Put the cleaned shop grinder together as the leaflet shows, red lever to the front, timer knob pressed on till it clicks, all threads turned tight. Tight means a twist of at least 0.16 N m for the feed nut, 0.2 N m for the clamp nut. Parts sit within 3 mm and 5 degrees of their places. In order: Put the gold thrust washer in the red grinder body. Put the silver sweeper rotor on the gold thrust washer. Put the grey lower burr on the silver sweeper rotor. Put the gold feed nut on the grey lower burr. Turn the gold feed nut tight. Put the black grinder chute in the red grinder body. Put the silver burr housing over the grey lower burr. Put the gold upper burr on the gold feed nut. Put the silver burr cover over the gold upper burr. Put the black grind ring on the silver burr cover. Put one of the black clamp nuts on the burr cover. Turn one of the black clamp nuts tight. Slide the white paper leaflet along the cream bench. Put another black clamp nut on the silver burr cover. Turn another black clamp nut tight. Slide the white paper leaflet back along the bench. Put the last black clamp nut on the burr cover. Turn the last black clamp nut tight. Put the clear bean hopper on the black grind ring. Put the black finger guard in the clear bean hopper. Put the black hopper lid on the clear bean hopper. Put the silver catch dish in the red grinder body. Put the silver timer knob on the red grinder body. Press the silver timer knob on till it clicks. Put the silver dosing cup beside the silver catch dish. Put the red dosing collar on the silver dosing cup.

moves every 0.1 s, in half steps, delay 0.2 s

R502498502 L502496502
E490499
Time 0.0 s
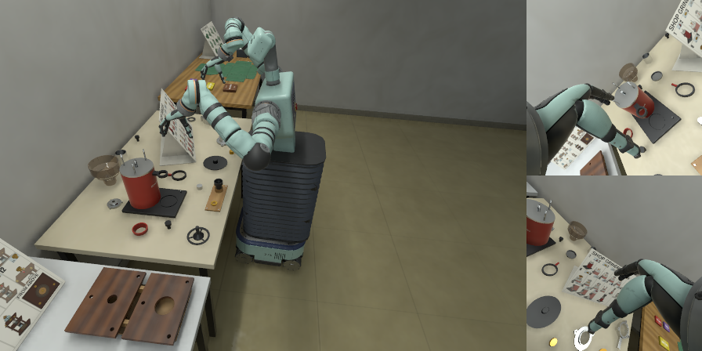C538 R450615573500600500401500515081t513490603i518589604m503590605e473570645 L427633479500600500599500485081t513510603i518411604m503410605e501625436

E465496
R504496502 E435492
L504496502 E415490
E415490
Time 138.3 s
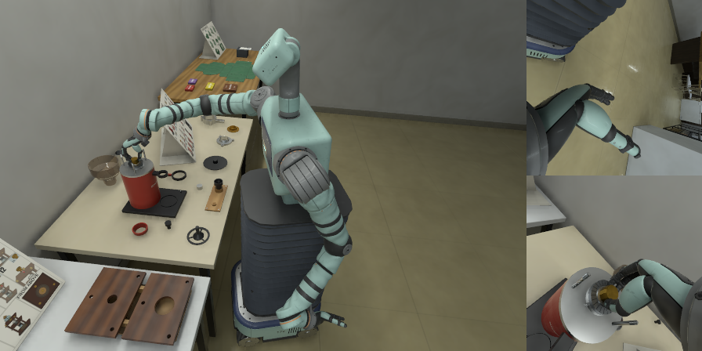C538 R378667485500600499403501525018t506525603i518555604m504556604e444632541 L579744360595493468476419447081t513510603i518411604m503410605e569679395

R502494502502586500500t517531485
R502492502502582500500
R502492502502554500500t522529485
Rt516526488i497484493m501494498
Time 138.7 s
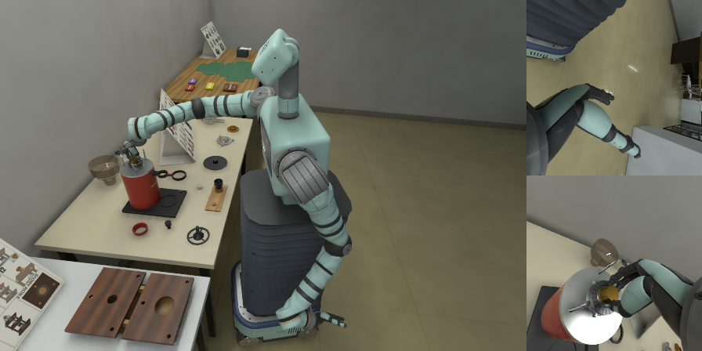C538 R378667486500600500437500577013t500528601i520553604m503553603e438628528 L579744360595493468476419447081t513510603i518411604m503410605e569679395

Rt513524490i498484494m501497499
Rt512521491i498485494m500498499
R499492494500502500500t511517495i498488496
Rt505507499i499496499m500499500
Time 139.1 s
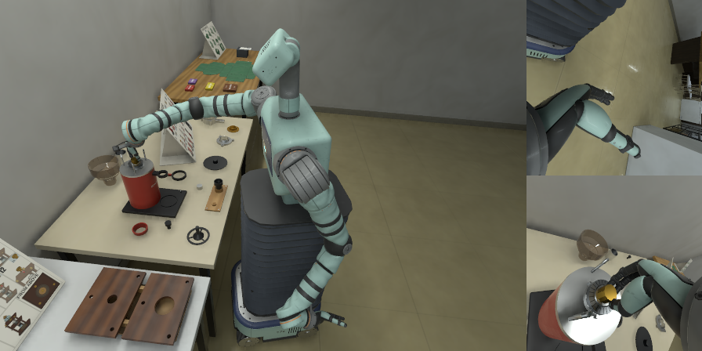C538 R378667486500600500444499583011t500529601i519554604m504552603e437627525 L579743360595493468476419447081t513510603i518411604m503410605e569679395

Rt501500500i500501500m500499500
Rt501499500i500501500m500501500
R501494496t502498500i500502500
Rt502498500i500502500m500502499
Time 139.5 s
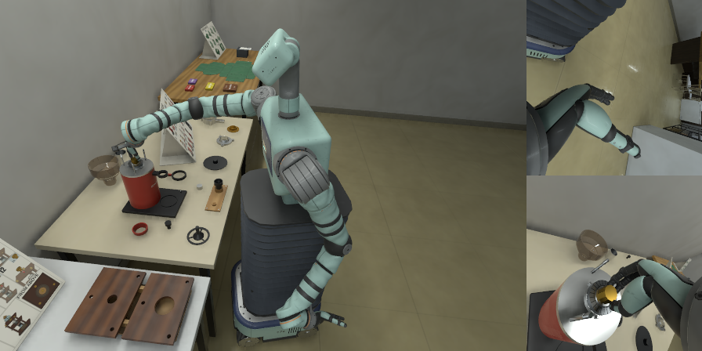C538 R378667486499600501444499583015t498527601i519556605m503554604e437627525 L579743360595493468476419447081t513510603i518411604m503410605e569679395

Rt504494501i500505500m501504500
Rt509485502i499513500m501513500
Rt511478503i499517501m501519501
Rt509484502i499512500
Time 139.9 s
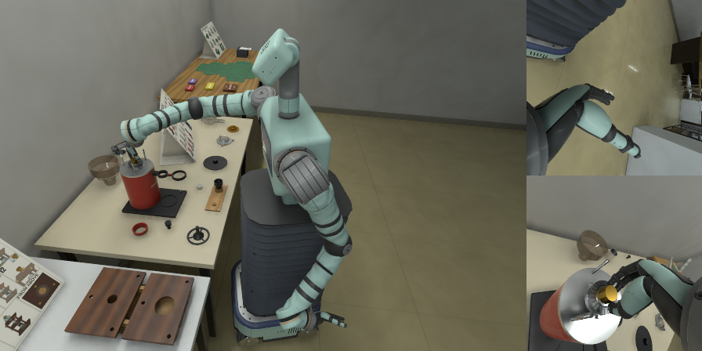C538 R378667485499600500444499583027t502521602i519561605m504560604e437627525 L579744360595493468476419447081t513510603i518411604m503410605e569679395

Rt506493501i499504500m500506501
hold
hold
hold
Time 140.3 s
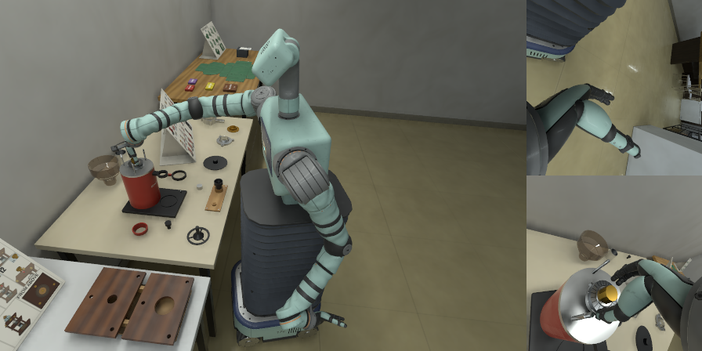C538 R378667485500600500444499583053t512507604i518572605m504572605e437627525 L579744360595493468476419447081t513510603i518411604m503410605e569679395

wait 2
R502492502
R502472500
R503450496500498500500e492452503
R519440475500488500500e490428503
R536442451500476498500e494424499
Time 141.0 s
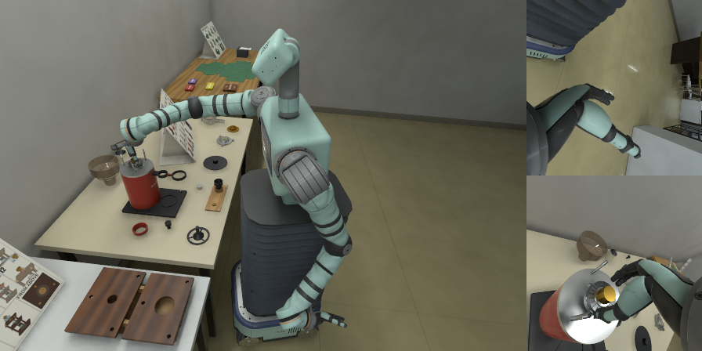C538 R378663485500600500444500583053t512507604i518572605m504572605e436622525 L579744360595493468476419447081t513510603i518411604m503410605e569679395

R554466436500468498500e495442495
R570494430500466500500e497464490
R575514430500466498500
R576520432500466498500
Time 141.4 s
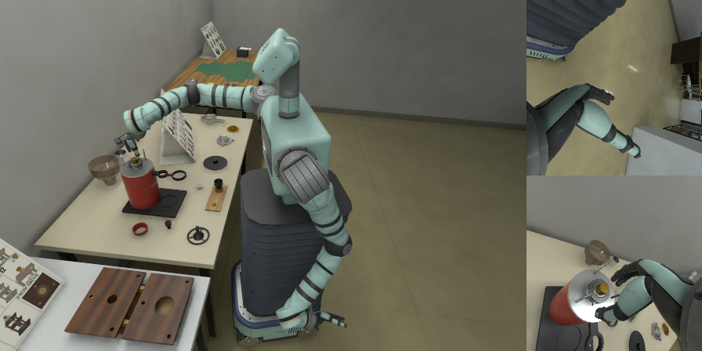C538 R387655474499600501429499571053t512507604i518572605m504572605e435609525 L580744360595493468476419447081t513510603i518411604m503410605e569679395

R576522432500466498500
R576524432498466498500
R576524432498466498500e496530470
R576524434500466498500e497532462
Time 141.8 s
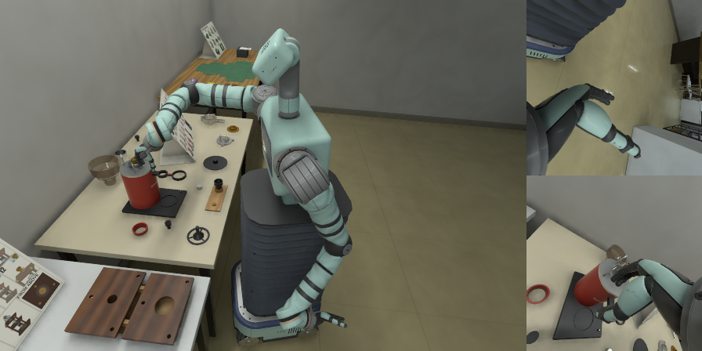C538 R403659459499600501413499550053t512507604i518572605m504572605e434611519 L579744360595493468476419447081t513510603i518411604m503410605e569679395

R576524434500466498500e499528458
R572522434500466500500e500528456
R559516446500472500500
R543510462498480498500
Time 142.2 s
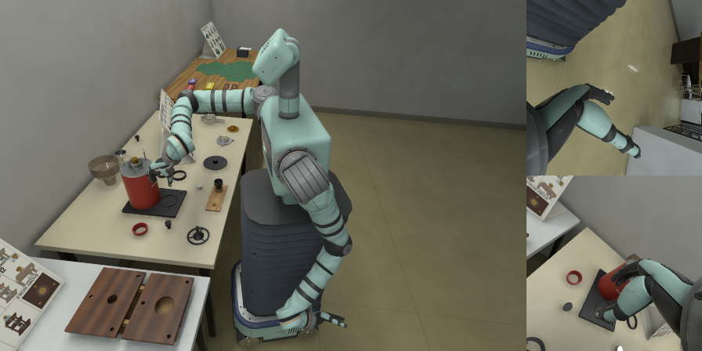C538 R420665443500600501403500525053t512507604i518572605m504572605e434617509 L579744360595493468476419447081t513510603i518411604m503410605e569679395

R525502479498488498500
hold
hold
hold
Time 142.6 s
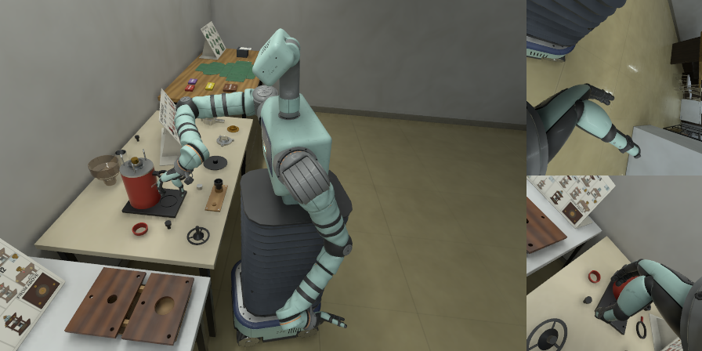C538 R428668436500600501401500512053t512507604i518572605m504572605e434619505 L580744360595493468476419447081t513510603i518411604m503410605e569679395

hold
hold
B499496500
B496487500
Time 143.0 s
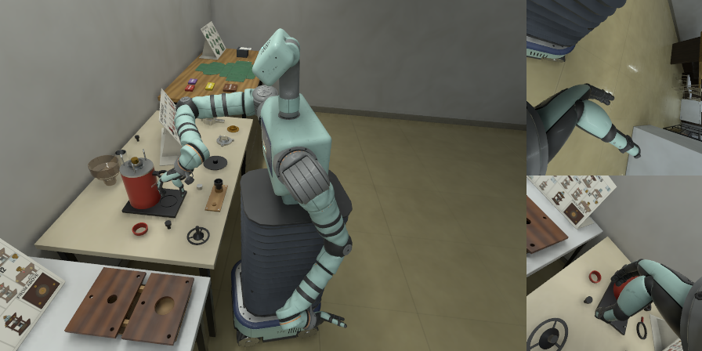C538 R428668436500600500401500512053t512507604i518572605m504572605e434619505 L579744360595493468476419447081t513510603i518411604m503410605e569679395

B494477500
B492468500
R502498512 B489459501
B487452501
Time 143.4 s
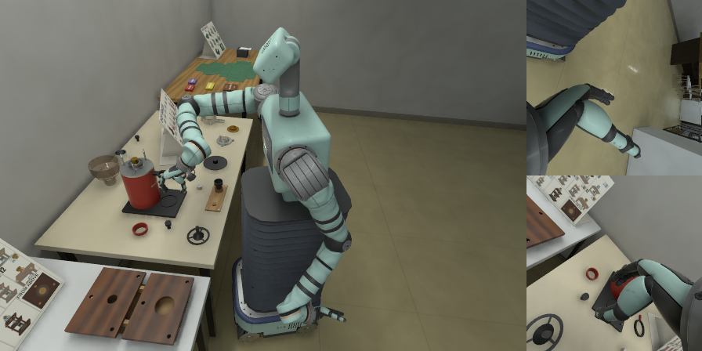C538 R429668445500600501401500512053t512507604i518572605m504572605e435619516 L581744369595493469477419446081t513510603i518411604m503410605e571679405

B485446501
R502496500 B484441501
B484438500
B483437500
